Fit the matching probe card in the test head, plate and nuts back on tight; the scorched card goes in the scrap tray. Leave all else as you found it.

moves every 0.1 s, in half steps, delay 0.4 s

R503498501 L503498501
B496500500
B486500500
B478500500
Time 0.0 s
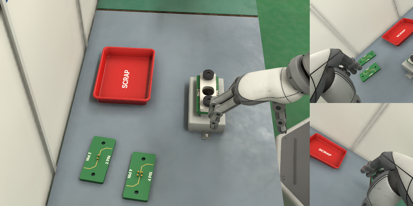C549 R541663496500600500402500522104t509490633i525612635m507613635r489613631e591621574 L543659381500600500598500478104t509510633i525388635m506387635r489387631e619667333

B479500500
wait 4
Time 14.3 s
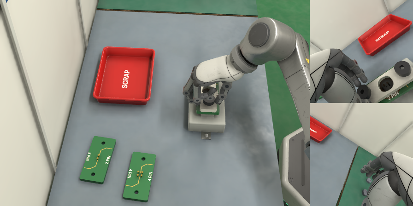C549 R570663530500600500402500522104t509490633i525612635m507613635r489613631e623623607 L531697428500600500600500493030t515473634i525427635m507426635r489456572e594676350

Lt501496500i500505500m500505500
Lt501495500
Lt500499500i500505500m500505500
Lt500499500i501500500m500501500
Lt501493498i500502499m500502499r500500499
Lt501487497i499504499m500504498r500500497
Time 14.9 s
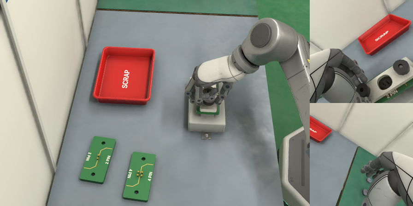C549 R570663531500600500402500522104t509490633i525612635m507613635r489613631e623623607 L531697428500600500600500493025t515471634i525430635m507429635r489456572e594676350

Lt501484495i499506498m499506497
Lt501486496r500500497
L501494502t501486496i499506498m500507497r500500497
L501490502t501486497m500507498r500500497
L500486500t501486496i499505499r500500497
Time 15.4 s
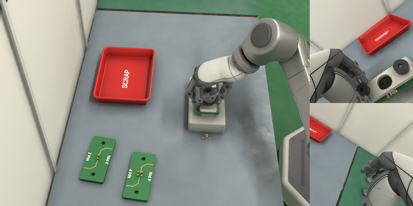C549 R570663530500600500402500522104t509490633i525612635m507613635r489613631e623623607 L531697428500600500600500493021t515469634i525433635m507431635r489456569e594676350

L502484499t501486496r500499497
L503474498t501485496r500499497
L502466492t501486496r500499497
L501468477t500486496i499506498r500499497
L502478460t500486496
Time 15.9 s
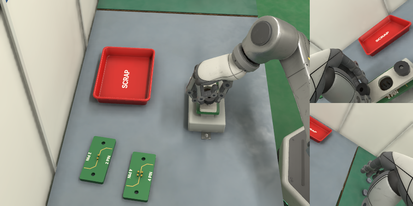C549 R570663531500600500402500522104t509490633i525612635m507613635r489613631e623623607 L531695428500600500600500493020t515468634i525433635m507431635r489456565e594675350

L502490440t500486496r500499499
L501496427t500486496r500499499
L500502430t500486496
L499506442t500486496
L501516456t500486496
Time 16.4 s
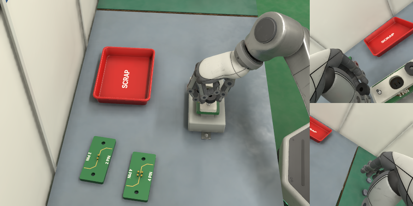C549 R570663531500600500402500522104t509490633i525612635m507613635r489613631e623623607 L531689419500600500600500493020t515468634i525433635m507431635r489454561e600669345

L502524467t500486496
L501536477t500486496
L501544484t500486496
L503562493t500486496
L503572501t500486496
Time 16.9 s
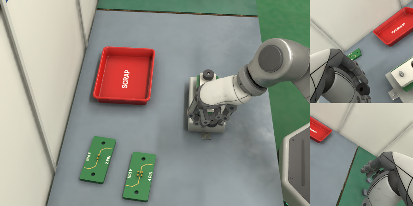C549 R570663530500600500402500522104t509490633i525612635m507613635r489613631e623623607 L531692405500600500600500493020t515468634i525433635m507431635r489454560e613665337

L503568501t499486496
L503556501t499486496
L503540501t499486496
L504526502t499486496
L504514502t499487496
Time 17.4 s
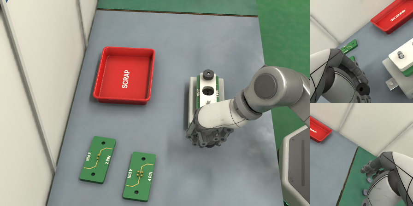C549 R570663530500600500402500522104t509490633i525612635m507613635r489613631e623623607 L530709403500600500600500493020t515468634i525433635m507431635r489454560e616672336

Lt499487496
Lt499487496
Lt499487497
Lt499490498i500504499m500506498
L501502502t500497499i500501499m500502499
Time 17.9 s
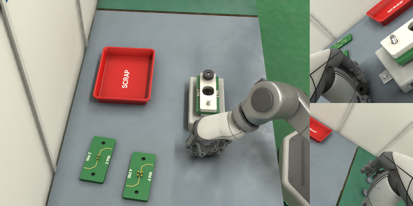C549 R570663530500600500402500522104t509490633i525612635m507613635r489613631e623623607 L531715403500600500600500493020t515468634i525433635m507431635r489454560e617676336

Lt500501500i500499500m500499500
L503504501
L503506501t500501500i500499500m500499500
Li500499500m500499500
Lt499504500i500496500m500496500
Lt499508500i500491500m500492500r500501503
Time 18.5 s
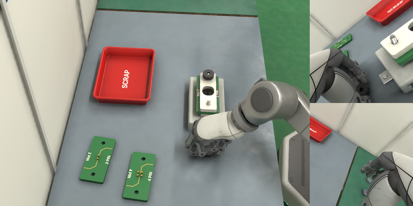C549 R570663530500600500402500522104t509490633i525612635m507613635r489613631e623623607 L530715403500600500600500493022t515469634i526432635m507430635r489454560e617676336

Lt498509501i500490501m500491501r500501506
Lt498510501i500490501m500492501r500501506
Lt498509501i500492501r500501506
L503502501t499509501i500493501r500501505
L502496499t499504501i500497501r500501504
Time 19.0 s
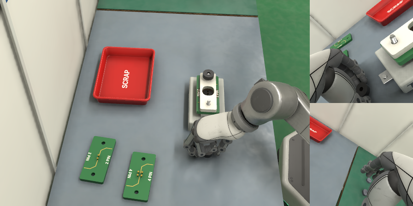C549 R570663531500600500402500522104t509490633i525612635m507613635r489613631e623623607 L530715403500600500600500493031t515472633i525426634m506424635r489455563e617676336

L502484499t500496500i500500501m500501500
L503470501t501488498i500504499m500505499r500500499
L504458502t501483497i500508498m500507498r500500497
L504450502t501486497i500507498m500507498r500500497
L503436501t499507501i500499501m500498501r500501502
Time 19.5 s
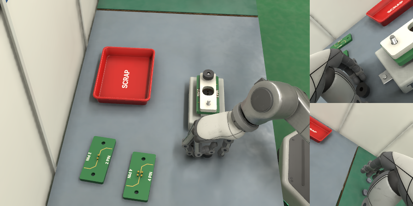C549 R570663530500600500402500522104t509490633i525612635m507613635r489613631e623623607 L530714403500600500600500493043t514479634i525420636m506420635r489456571e617675336

L501424502
L503430508t498511502i500496501r500500503
L503442515
L502458528
L503470539
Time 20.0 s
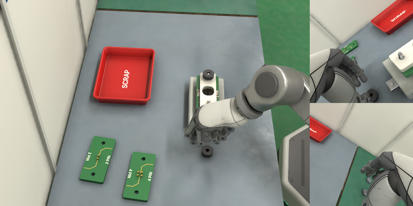C549 R570663530500600500402500522104t509490633i525612635m507613635r489613631e623623607 L530700403500600500600500493031t515472633i525424635m506424635r489457570e615667336

L504484555
L506492571
L506496590
L505498603
L507498605
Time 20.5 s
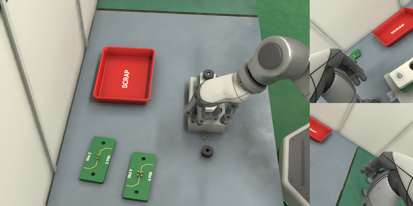C549 R570663530500600500402500522104t509490633i525612635m507613635r489613631e623623607 L531690411500600500600500493037t514476634i525423635m506423635r489457571e607667340

L505500596
L507506573
L505516550
L503526525
L501532509
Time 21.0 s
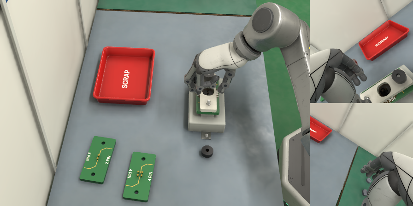C549 R570663531500600500402500522104t509490633i525612635m507613635r489613631e623623607 L532690436500600499600500493037t514476634i525423635m506423635r489457571e586674357

L503524501
hold
hold
hold
L498498501t501497500i500503500m500503500
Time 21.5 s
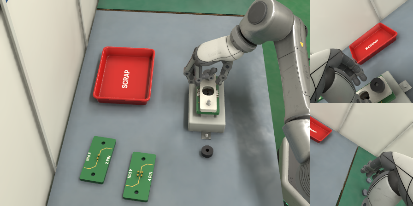C549 R570663531500600500402500522104t509490633i525612635m507613635r489613631e623623607 L532697443500600500600500493037t514476634i525423635m506423635r489457571e582679362

L496498505t500496500i500501500m500501500
L490498531t501492499i500503500m500503499r500500498
L484498557t500499500m500502500r500500499
L483498575t500497500i500502500m500502500e452498565
L492498573t501485497i500504499m500504499r500500498e460480552
L523500547t503474495i499506498m500506498r500500497e480478524
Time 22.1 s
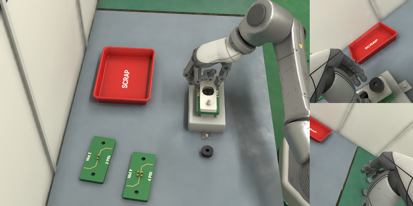C549 R570663531500600500402500522104t509490633i525612635m507613635r489613631e623623607 L531697444500600500600500493032t515473634i525425635m506424635r489456571e580679364

L555498509t502481496r500500497e504474488
L557496466501500502500t499507501i501496501m500497501r500500503e529466451
L537494438t498512503e547466431
L518498424m500498501
L505502423m498511498
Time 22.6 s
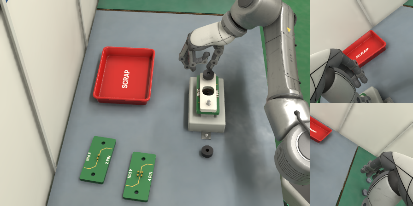C549 R570663531500600500402500522104t509490633i525612635m507613635r489613631e623623607 L530697458501600499600499493020t516466632i525430634m506430634r489456569e573677374

L481504448i497508499m499514497
L460504484i496514499
L456498531i498509499m500501500
L467498562i500502500m500499501
L481498574i500499500
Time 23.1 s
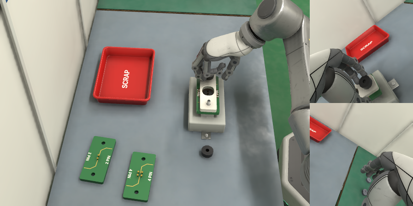C549 R570663531500600500402500522104t509490633i525612635m507613635r489613631e623623607 L537696444499600500600501493036t515472634i528416636m507425635r489456571e585669357

L493498571m500499500
L523500545t503485499
L556500507t502489499
L558496467t500498500
L537496441
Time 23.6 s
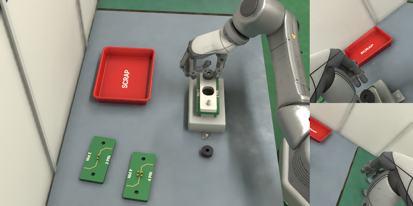C549 R570663530500600500402500521104t509490633i525612635m507613635r489613631e623623607 L529696454500600500600499493040t513483635i525427635m507427636r489456571e574673371

L518498427t500502500e553478432
L505502426m498512498e556476433
L481502448t500501500i497510499m499515497e531490464
L460502484i497515498m500504499e495508506
L457498530i499508499m500499500
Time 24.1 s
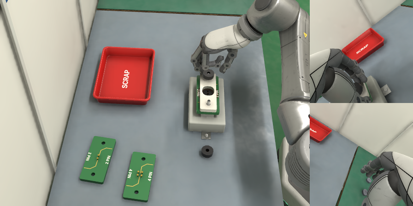C549 R570663531500600500402500522104t509490633i525612635m507613635r489613631e623623607 L537696451499600500600501492037t515471634i526423636m509414637r489456571e581671362

L467500562i500501500
L481498574i501498500
L494498572
L523500545t503485498
L555500509t502489498
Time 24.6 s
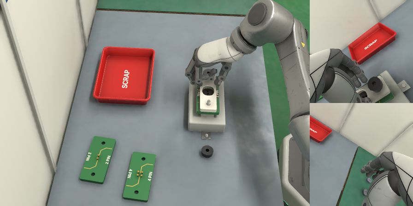C549 R570663530500600500402500522104t509490633i525612635m507613635r489613631e623624607 L530697447500600500600500493029t515473634i525429635m507427635r489456571e579672364

L558496467t500498500
L538496439
L517498425t500503501
L505502426m498512497
L482502449i497509499m499515497
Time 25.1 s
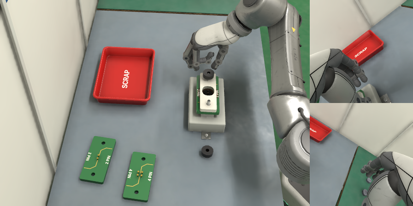C549 R570663531500600500402500522104t509490633i525612635m507613635r489613631e623624607 L535697457500600500600500493027t515470633i526426635m507426635r489456571e575673369

L460502484i496513499m500504499
L454500529i498509499m500500501
L467500562i499502500m500498501
L481498574i500499500e447508571
L494496572t501494499m500499500
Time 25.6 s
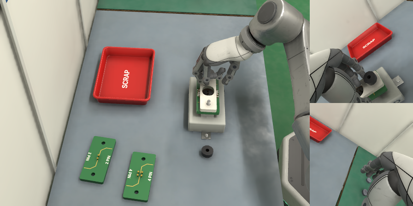C549 R570663530500600500402500522104t509490633i525612635m507613635r489613631e623624607 L535696443500600500600500493030t515473634i526424635m507428635r489456571e584671358

L525498546t503485499
L555500509t502489499
L557498466t500498500
L537496441
L518498427t500502500
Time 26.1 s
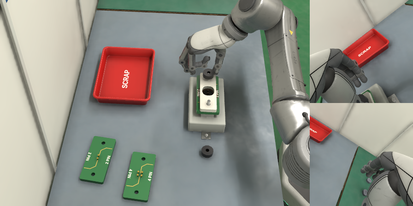C549 R570663531500600500402500522104t509490633i525612635m507613635r489613631e623623607 L529697457500600500600500493033t514476635i525426635m507426635r489456571e573673372

L505502426m498512497
L482502449i497510499m498515496
L462502480i498514499m500504499
L466500499i499508499m500499500
L485500503i500501500
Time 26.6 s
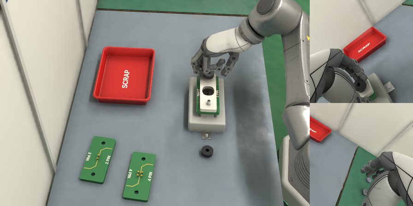C549 R570663531500600500402500522104t509490633i525612635m507613635r489613631e623623607 L537696448499600500600501492039t515472634i528414636m507420637r489456571e583671359

Lm500498501
hold
L501498504i500499500
L492498530
L485498559
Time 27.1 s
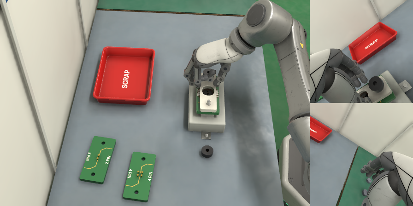C549 R570663531500600500402500522104t509490633i525612635m507613635r489613631e623623607 L531697443500600500600500493029t515472634i525428635m507427635r489456571e584672359

L483496575
L492498573
L523500545t502486499e476502536
L556500507t502490499e502496496
L557496466t500498500
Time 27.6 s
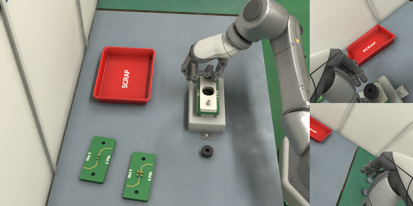C549 R570663530500600500402500522104t509490633i525612635m507613635r489613631e623623607 L529697450500600500600500493040t513482635i525427635m507426636r489456571e576673368

L536496439t500501500
L515498427
L506502428m498512497
L482502449i497510499m499514496
L461502486i497515498m500504499
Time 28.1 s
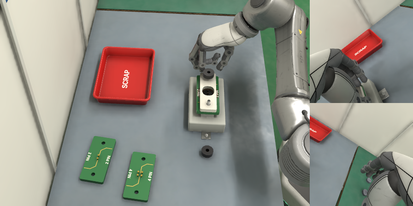C549 R570663531500600500402500522104t509490633i525612635m507613635r489613631e623623607 L537696454499600500600501493032t515471634i525427635m508419637r489456571e578673366

L456500531i499508498m500499500
L467500562i500501500m500498501
L481498574i501498501
L493496571
L523498545t502486499
